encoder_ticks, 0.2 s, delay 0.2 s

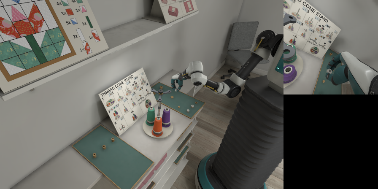R joints 22 1 99 -35 -105 56, 468 -335 224, 0 0 -100, 34 -94 0, 11, tips 16 32 124, 23 57 125, 6 59 125, -10 43 56, -22 42 51. Torso joints 458. Base. Camera 1026 529 941, -28 -75 -61, -94 34 1
2303,2064,3178,1654,858,2682,11,16,32,124,23,57,125,6,59,125,-10,43,56,-22,42,51,458,0,0,2048

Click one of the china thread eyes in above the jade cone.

2510,2033,2953,1630,883,2686,0,16,40,122,23,54,124,6,54,123,-10,43,57,-22,41,51,458,0,0,2048
